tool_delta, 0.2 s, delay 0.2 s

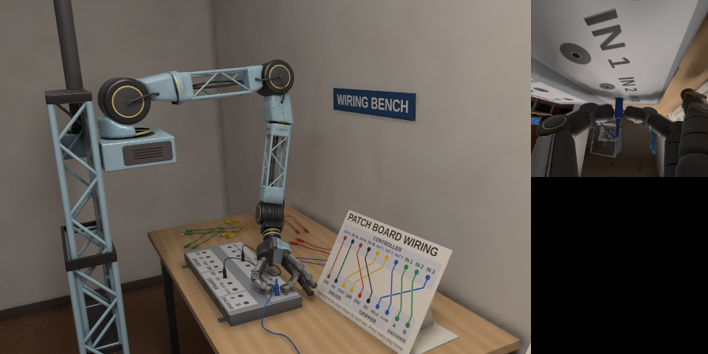R 3 708 1369, 6 66 -75, 99 3 10, 15, tips 0 -20 157, 30 107 171, 0 18 160, -30 109 169. Base. Camera 765, -1 24 97, 100 5 0

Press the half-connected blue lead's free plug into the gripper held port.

R483500454500512500501t500500500i500518487m500500500r500516488 B500500500
